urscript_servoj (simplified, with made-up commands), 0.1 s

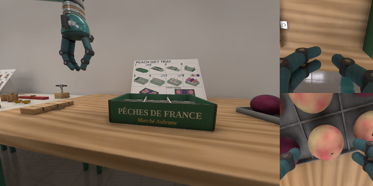R joints 129 97 -92 109 106 -88 -143, 477 -349 85, -1 0 -100, -100 -3 1, 78, tips 0 -48 146, 12 47 147, -12 47 147. L joints 123 92 -66 112 -68 103 -38, 453 293 171, 1 0 -100, 1 -100 0, 15, tips 0 17 146, 12 -16 147, -12 -15 147. Torso joints 333. Base. Camera 179 20 116, 97 21 -12, 21 -98 0
right: servoj([2.2494, 1.6897, -1.5976, 1.9073, 1.8541, -1.5275, -2.4936])
right: rq_move(96)
right: set_thumb([0.000, -0.048, 0.146])
right: set_index([0.012, 0.047, 0.147])
right: set_middle([-0.012, 0.047, 0.147])
left: servoj([2.1451, 1.6020, -1.1492, 1.9509, -1.1939, 1.7985, -0.6575])
left: rq_move(224)
left: set_thumb([0.000, 0.017, 0.146])
left: set_index([0.012, -0.016, 0.147])
left: set_middle([-0.012, -0.015, 0.147])
set_torso([0.333])
set_base([0.000, 0.000, 0.0000])

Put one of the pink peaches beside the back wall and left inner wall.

right: servoj([2.1973, 1.6803, -1.6100, 1.9225, 1.8228, -1.4650, -2.4839])
right: rq_move(114)
right: set_thumb([0.000, -0.041, 0.146])
right: set_index([0.012, 0.042, 0.147])
right: set_middle([-0.012, 0.042, 0.147])
left: set_middle([-0.012, -0.016, 0.147])
